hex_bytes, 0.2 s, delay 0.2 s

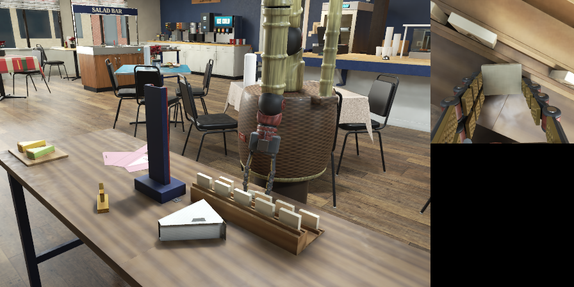R 140 482 973, -14 97 -21, -96 -8 27, 55. Base. Camera 511, 0 32 95, 100 -1 0

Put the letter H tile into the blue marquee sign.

7FB7FC761800800800A7B800800800
